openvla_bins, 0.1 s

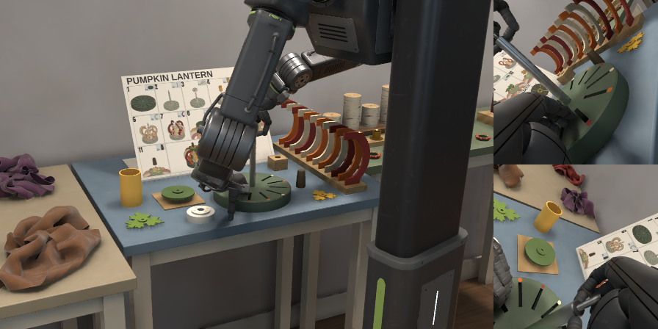R 17 -69 1651, -1 94 35, -96 -11 26, 4, tips 12 28 89, 15 51 91, 5 38 53, -9 36 47, -18 35 43. L -22 97 1597, 8 80 60, -32 59 -74, 81, tips 13 11 103, 18 -90 104, 3 -89 105, -11 -90 102, -24 -88 86. Base. Camera 1472, 1 -94 -35

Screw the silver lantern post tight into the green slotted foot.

128 128 128 128 128 128 0 128 128 128 128 128 128 128 128 128 128 128 128 128 128 128 128 128 128 128 128 128 230 128 128 128 128 128 128 128 128 128 128 128 128 128 128 128 128 128 128
